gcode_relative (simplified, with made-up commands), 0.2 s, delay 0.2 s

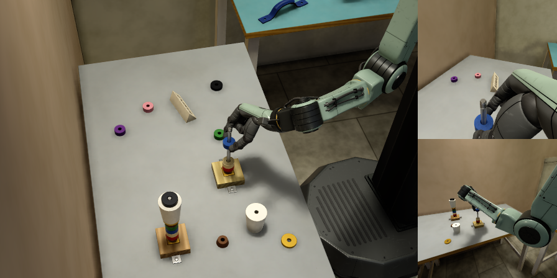R 626 58 966, 57 1 -82, 2 -100 0, 16, tips 21 30 149, 20 79 151, 8 53 78, -14 50 70. Camera 1012 1035 2228, -20 -61 -77, -95 30 1

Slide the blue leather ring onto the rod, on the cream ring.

G91 G1 X0.5 Y-0.1 Z-24.7 A0.0 B0.0 C0.0 S1.4
M100 (thumb) 0.2 -3.2 0.1
M100 (index) -0.4 4.5 0.3
M100 (middle) 0.0 0.9 -1.0
M100 (ring) 0.0 1.0 -1.3
